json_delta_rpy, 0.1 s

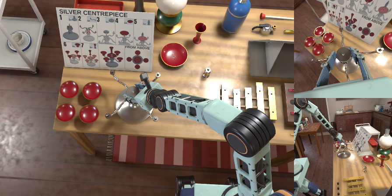R 455 414 175, 40 47 -79, 76 -65 0, 56. Base. Camera -19 340 1381, 35 1 -94, 5 -100 1

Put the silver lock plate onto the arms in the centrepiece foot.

{"arm": {"position": {"x": 0.0, "y": 0.0, "z": -0.6}, "grip": 0.52}}
